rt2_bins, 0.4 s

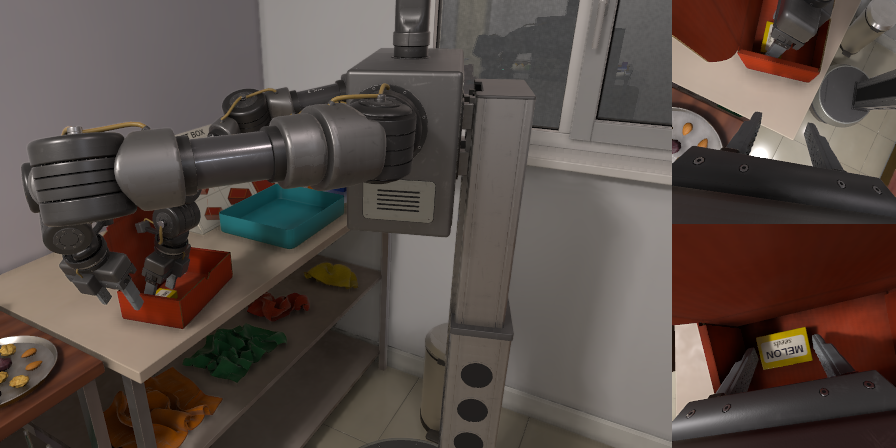R 586 70 33, 35 -3 -94, -7 -100 0, 77. L 549 250 130, -2 -41 -91, -100 6 -1, 60. Base. Camera -33 982 649, 20 -89 -40, -98 -22 -1

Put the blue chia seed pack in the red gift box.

0 127 126 177 128 128 127 77 128 128 128 128 128 128 116 128 128 128
